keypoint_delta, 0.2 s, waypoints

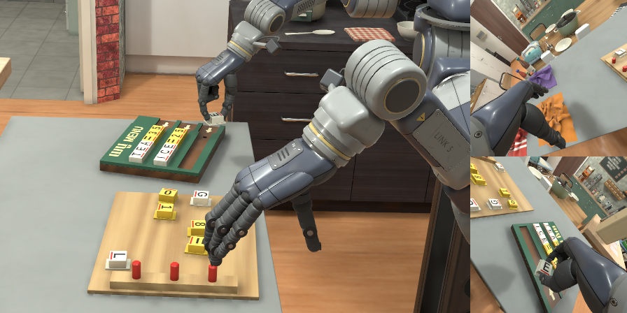R -13 624 1594, -1 100 -1, -90 -1 -43, 13, tips 15 27 124, 16 65 125, 7 45 63, -10 42 56, -22 42 51. L 58 468 787, 0 100 0, 99 0 14, 96, tips 15 12 123, 21 -106 124, 4 -106 125, -13 -107 122, -28 -104 102. Base. Camera 716, 2 41 91, 100 -5 0

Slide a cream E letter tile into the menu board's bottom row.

R496503541490500490510501512t501512497i501488496m500500500r500499500l500500500 L500500500 B500500500
